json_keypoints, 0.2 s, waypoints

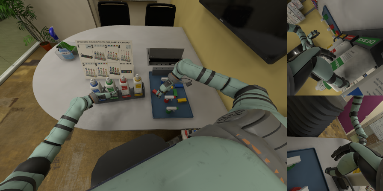R 353 -285 147, 3 4 -100, -13 99 3, 31, tips 13 17 105, 20 61 105, 5 61 105. L 542 -2 128, 83 -51 -24, 52 85 0, 73, tips 13 3 104, 18 -82 105, 3 -82 105. Base. Head -24 53. Camera 103 -32 649, 49 -24 -84, -40 -92 3
{"right": {"points": [349.8, -289.5, 267.3, 356.5, -310.5, 146.6, 349.9, -259.8, 148.2], "thumb": [13.0, 17.4, 104.7], "index": [19.8, 61.2, 105.3], "middle": [5.2, 61.1, 105.3]}, "left": {"points": [443.0, 58.8, 156.6, 566.5, 37.1, 127.8, 517.9, -41.8, 127.8], "thumb": [13.1, 2.8, 104.5], "index": [17.7, -82.5, 105.4], "middle": [3.5, -82.4, 105.2]}, "base": [0.0, 0.0, 0.000], "head": [-0.414, 0.918]}

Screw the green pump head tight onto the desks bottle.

{"right": {"points": [330.1, -301.3, 250.7, 342.1, -321.3, 130.2, 320.5, -274.8, 131.3], "thumb": [13.1, 17.2, 104.7], "index": [19.8, 61.3, 105.3], "middle": [5.2, 61.2, 105.2]}, "left": {"points": [447.0, 57.3, 157.1, 567.5, 31.1, 128.2, 525.4, -37.9, 128.0], "thumb": [13.1, -6.2, 104.5], "index": [17.7, -74.5, 105.4], "middle": [3.5, -74.4, 105.2]}, "base": [0.1, -0.1, 0.000]}
